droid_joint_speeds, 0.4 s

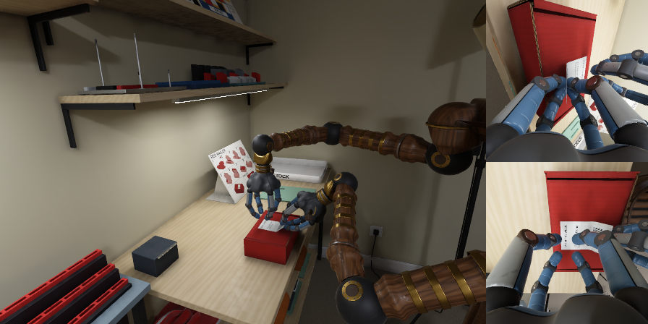R joints 51 93 -88 98 93 -92 -71, 708 -287 928, 0 0 -100, -47 88 0, 36, tips 0 -27 179, 27 0 179, 0 28 179, -27 0 179. L joints -2 60 -76 110 15 -102 -63, 624 -263 899, 71 -21 -67, 65 55 52, 2, tips 0 11 178, 11 0 179, 0 -11 178, -10 0 178. Torso joints 196. Base. Camera 664 695 1439, 12 -95 -29, -99 -11 -4

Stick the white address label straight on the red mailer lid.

[0.03, -0.10, -0.07, 0.08, -0.11, 0.06, 0.05, 0.82, 0.000, 0.000, 0.000, 0.000, 0.000, 0.000, 0.000, 0.000, 0.000, 0.000, 0.000, 0.000, 0.00, 0.00, 0.00, 0.00, 0.00, 0.00, 0.00, 1.00, 0.000, 0.000, 0.000, 0.000, 0.000, 0.000, 0.000, -0.002, 0.002, 0.003, 0.000, -0.002, 0.000, 0.000, 0.000, 0.000]
